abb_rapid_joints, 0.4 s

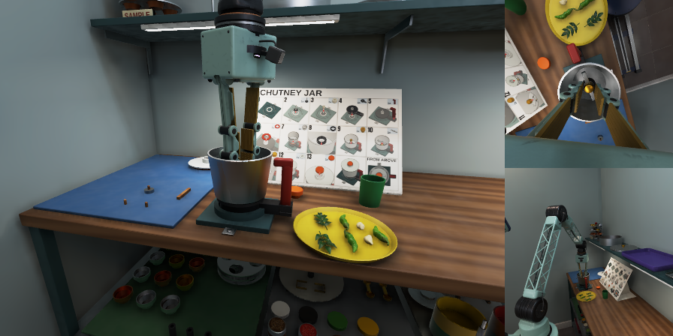R joints 17 30 105 0 44 168, 727 -213 117, 1 0 -100, 9 100 0, 31. Torso joints 31. Camera 416 180 266, 55 -78 -30, -81 -58 1
MoveAbsJ [17.0,30.1,105.3,0.0,44.2,168.2], vmax, fine, tool0;
g_MoveTo 31.4;
Set_torso [31.5];

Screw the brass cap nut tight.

MoveAbsJ [17.0,29.6,104.9,0.0,45.2,168.2], vmax, fine, tool0;
